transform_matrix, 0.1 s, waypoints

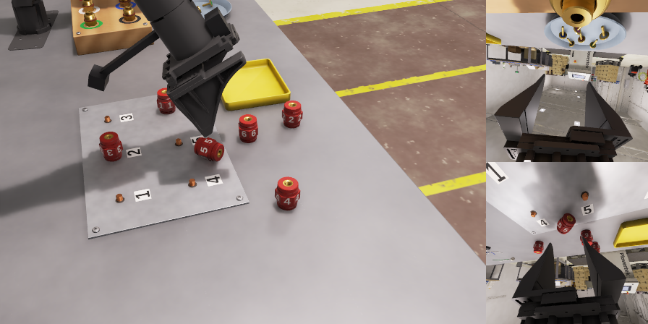R 399 -203 67, 47 -9 -88, 1 99 -10, 54. L 358 296 106, 89 -6 -46, 10 99 7, 75. Camera 395 -759 435, 8 78 -63, 99 -12 -2
right matrix: -0.883 0.013 0.469 0.399 -0.035 0.995 -0.094 -0.203 -0.468 -0.100 -0.878 0.067; gripper: 0.054
left matrix: -0.452 0.103 0.886 0.358 0.106 0.992 -0.062 0.296 -0.886 0.066 -0.459 0.106; gripper: 0.075

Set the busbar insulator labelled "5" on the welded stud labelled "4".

right matrix: -0.868 0.104 0.485 0.400 0.037 0.989 -0.147 -0.203 -0.494 -0.110 -0.862 0.069
left matrix: -0.451 0.105 0.886 0.359 0.107 0.992 -0.063 0.296 -0.886 0.067 -0.459 0.106
